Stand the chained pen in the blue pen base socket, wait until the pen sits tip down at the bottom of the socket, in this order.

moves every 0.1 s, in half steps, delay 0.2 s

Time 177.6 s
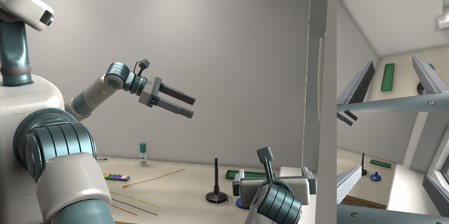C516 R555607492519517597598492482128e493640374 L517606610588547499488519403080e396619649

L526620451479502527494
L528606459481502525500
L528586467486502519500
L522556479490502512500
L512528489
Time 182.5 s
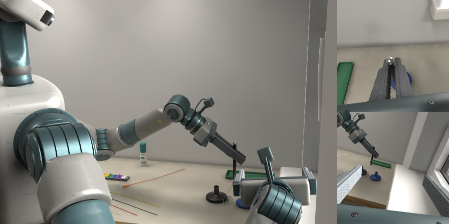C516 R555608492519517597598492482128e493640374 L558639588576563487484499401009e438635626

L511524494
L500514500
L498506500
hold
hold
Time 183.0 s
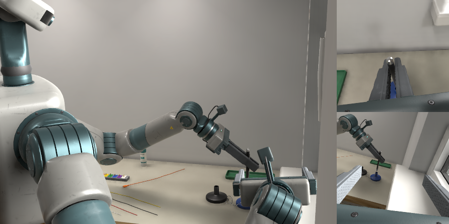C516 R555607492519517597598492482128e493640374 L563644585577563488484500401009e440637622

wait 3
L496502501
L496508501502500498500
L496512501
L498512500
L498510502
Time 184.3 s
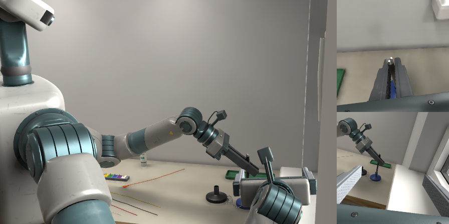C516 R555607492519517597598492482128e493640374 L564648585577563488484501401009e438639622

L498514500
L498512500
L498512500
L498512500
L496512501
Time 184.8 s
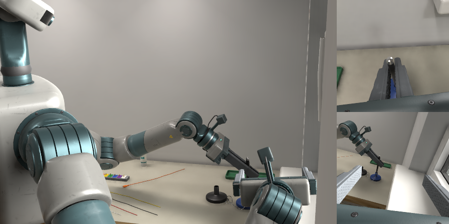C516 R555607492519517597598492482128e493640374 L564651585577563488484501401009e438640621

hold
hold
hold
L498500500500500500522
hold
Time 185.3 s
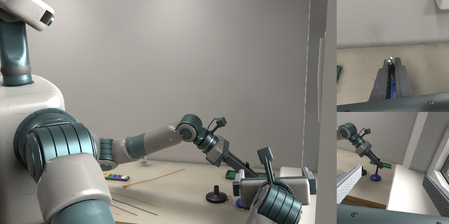C516 R555607492519517597598492482128e493640374 L564653585577562488484501401009e437641621

hold
hold
L488492503500500500523
L474480503
L451460508500500500509
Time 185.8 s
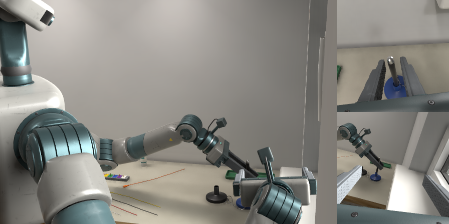C516 R555607492519517597598492482128e493640374 L564653585577562488484501401045e437641621

L427440512
L409426515
L401420515
L407424514
L419434513
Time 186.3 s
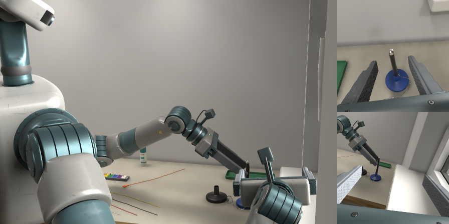C516 R555607492519517597598492482128e493640374 L551643587577562488484501401064e429638628

L442454508
L466474505
hold
L496496501
hold
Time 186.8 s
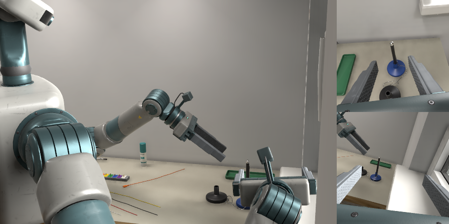C516 R555607492519517597598492482128e493640375 L538632589577562488484501401064e423634634

hold
hold
hold
hold
hold
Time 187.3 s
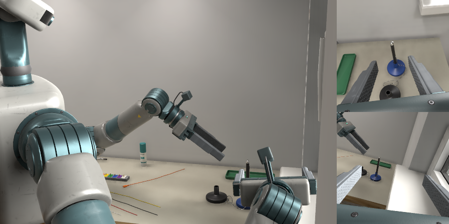C516 R555607492519517597598492482128e493640375 L538632589577562488484501401064e423634634

hold
hold
hold
hold
hold
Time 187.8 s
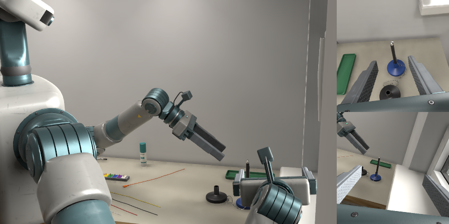C516 R555607492519517597598492482128e493640374 L538632589577562488484501401064e423634634

hold
hold
hold
hold
hold
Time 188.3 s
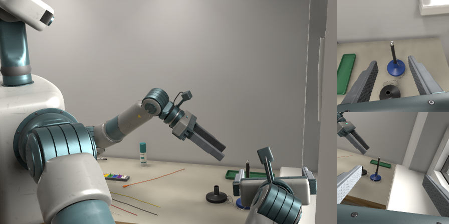C516 R555607492519517597598492482128e493640374 L538632589577562488484501401064e423634634

done
